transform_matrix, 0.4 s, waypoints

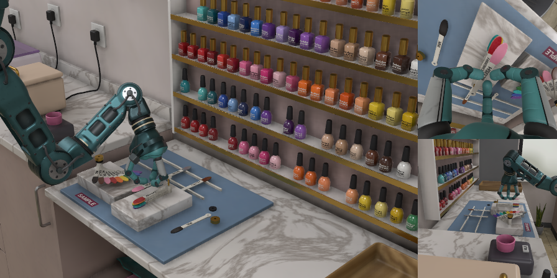R 406 -164 894, 0 0 -100, 20 98 0, 14, tips 0 -16 137, 12 7 136, -13 8 136. Base. Camera -672 -1148 1709, 73 53 -43, 59 -81 -1
matrix: -0.980 0.197 0.003 0.406 0.197 0.980 0.002 -0.164 -0.003 0.002 -1.000 0.894; gripper: 0.014; thumb: 0.000 -0.016 0.137; index: 0.012 0.007 0.136; middle: -0.013 0.008 0.136
base: 0.000 0.000 0.000

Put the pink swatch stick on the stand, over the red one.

matrix: -0.980 0.197 0.003 0.405 0.197 0.980 0.001 -0.164 -0.003 0.002 -1.000 0.892; gripper: 0.011; thumb: 0.000 -0.015 0.136; index: 0.011 0.007 0.136; middle: -0.013 0.007 0.136
